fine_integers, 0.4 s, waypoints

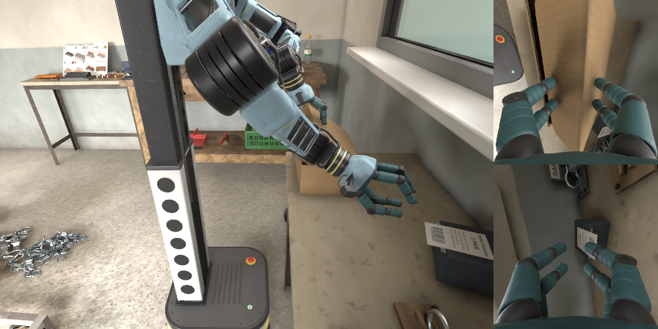R 477 -371 966, 84 -35 -42, -39 17 -91, 25, tips 18 -21 131, 19 20 131, -19 20 132, -19 -20 131. L 360 18 985, 45 -3 -89, 89 -4 45, 53, tips 19 34 131, 19 -35 131, -19 -36 131, -19 34 131. Base. Camera 186 -855 1327, -4 87 -49, 100 3 -4
47723,-37082,96558,-12374,18664,-11843,2479,1838,-2055,13121,1857,2044,13115,-1857,2022,13157,-1857,-2032,13123,35983,1780,98520,20038,19055,4479,5345,1878,3430,13126,1857,-3535,13094,-1857,-3559,13106,-1857,3446,13103,0,0,0

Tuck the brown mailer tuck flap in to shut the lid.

47778,-37074,96540,-12374,18683,-11837,2468,1838,-2024,13115,1857,2099,13110,-1857,2031,13152,-1857,-2041,13117,33931,1869,95311,19473,18540,5243,5285,1878,3447,13128,1857,-3467,13104,-1857,-3427,13123,-1857,3436,13082,-12,18,1
